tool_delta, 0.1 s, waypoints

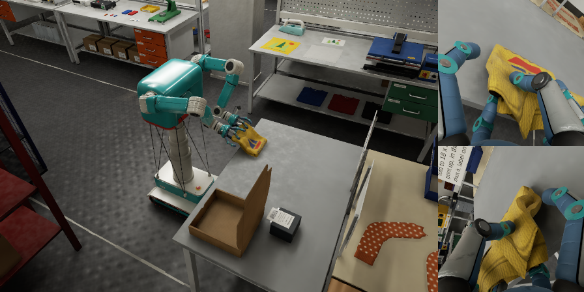R 86 1243 1476, 85 31 -43, -14 92 37, 4, tips 0 -2 120, 52 0 123, 0 15 124, -69 0 123. L 142 1245 1583, 82 31 -48, 13 -92 -37, 5, tips 0 6 122, 52 0 123, 0 -12 123, -70 0 123. Base. Camera 2131, -2 66 75, 100 3 0

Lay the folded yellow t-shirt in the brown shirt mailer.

R493474498492502500496t500506496i500500500m500484492r500500500 L506526498508498500495t500490494i500500500m500515492r500500500 B500500500
